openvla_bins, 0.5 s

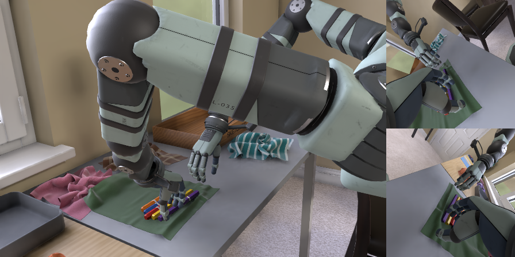R 39 119 951, 0 95 31, -61 25 -75, 40, tips 12 13 104, 17 66 105, 4 66 105, -11 66 102. L -45 178 799, 6 93 36, -46 35 -82, 39, tips 12 -14 105, 18 -65 105, 3 -66 105, -11 -66 102. Base. Camera 1223, -4 -94 -33

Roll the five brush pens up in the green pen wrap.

135 133 126 128 124 125 130 128 128 128 128 130 128 128 128 128 128 128 128 134 133 126 127 131 128 123 128 128 128 128 128 128 128 128 128 128 128 128 128 128 128
